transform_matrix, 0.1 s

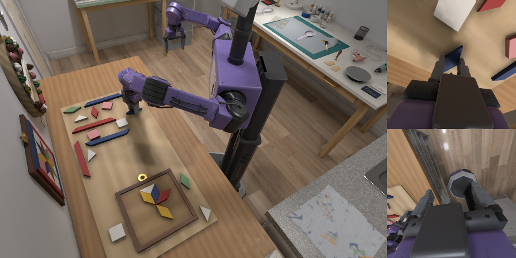R 330 -390 187, 0 0 -100, -88 -47 0, 94. L 519 -24 35, 0 0 -100, 81 -59 0, 33. Base. Camera 247 828 934, -4 -64 -77, -100 -2 7
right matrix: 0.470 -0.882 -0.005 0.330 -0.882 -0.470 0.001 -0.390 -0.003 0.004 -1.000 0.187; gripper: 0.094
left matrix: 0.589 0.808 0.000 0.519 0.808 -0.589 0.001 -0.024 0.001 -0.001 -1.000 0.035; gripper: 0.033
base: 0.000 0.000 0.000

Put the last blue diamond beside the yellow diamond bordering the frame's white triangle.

left matrix: 0.607 0.795 0.000 0.513 0.795 -0.607 0.002 -0.002 0.001 -0.001 -1.000 0.064; gripper: 0.000
